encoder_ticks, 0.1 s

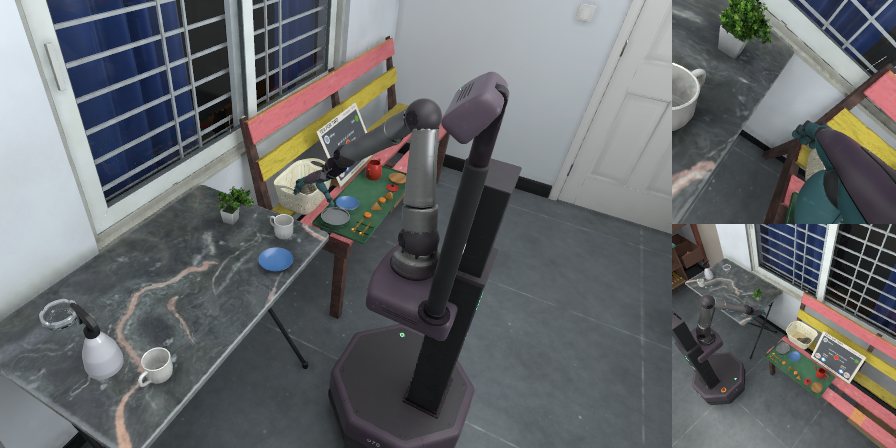R joints 49 21 27 114 14 16 -36, 498 -147 796, -5 0 -100, 100 -4 -5, 96, tips 15 -31 112, 21 124 112, 4 124 114, -13 125 109, -30 120 89. Torso joints 500. Base. Camera -165 1059 1771, 33 -71 -62, -88 -47 7
2603,2284,2358,3346,2206,2231,1639,96,15,-31,112,21,124,112,4,124,114,-13,125,109,-30,120,89,500,0,0,2048

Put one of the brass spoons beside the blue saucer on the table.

2787,2369,2445,3333,2227,2212,1474,96,15,-31,112,21,124,112,4,124,114,-13,125,109,-30,121,89,500,0,0,2048
